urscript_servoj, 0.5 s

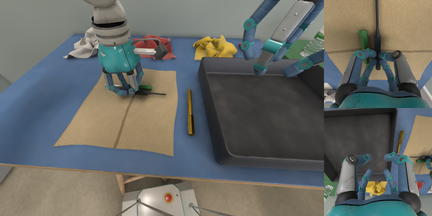R joints 69 60 -68 139 84 -89 61, 296 -198 153, 0 0 -100, 86 51 0, 42, tips 0 -28 123, 28 0 123, 0 28 123, -28 0 123. L joints 74 24 -85 91 -105 76 -66, 406 40 25, 0 0 -100, -86 -51 0, 11, tips 0 11 121, 14 0 122, 0 -13 122, -13 0 122. Torso joints 467. Base. Head -9 52. Camera 151 -11 253, 61 -9 -79, -15 -99 0
servoj([1.2029, 1.0486, -1.1824, 2.4200, 1.4621, -1.5611, 1.0663]) # right
rq_move(170) # right
set_thumb([0.000, -0.028, 0.123]) # right
set_index([0.028, 0.000, 0.123]) # right
set_middle([0.000, 0.028, 0.123]) # right
set_ring([-0.028, 0.000, 0.123]) # right
servoj([1.2904, 0.4242, -1.4813, 1.5928, -1.8271, 1.3273, -1.1544]) # left
rq_move(233) # left
set_thumb([0.000, 0.011, 0.121]) # left
set_index([0.014, 0.000, 0.122]) # left
set_middle([0.000, -0.013, 0.122]) # left
set_ring([-0.013, 0.000, 0.122]) # left
set_torso([0.467])
set_base([0.000, 0.000, 0.0000])
set_head([-0.1503, 0.9021])

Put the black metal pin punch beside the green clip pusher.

set_ring([-0.028, 0.000, 0.124]) # right
servoj([1.2907, 0.4248, -1.4810, 1.5937, -1.8268, 1.3275, -1.1542]) # left
rq_move(213) # left
set_thumb([0.000, 0.017, 0.122]) # left
set_index([0.020, 0.000, 0.123]) # left
set_middle([0.000, -0.019, 0.122]) # left
set_ring([-0.019, 0.000, 0.122]) # left
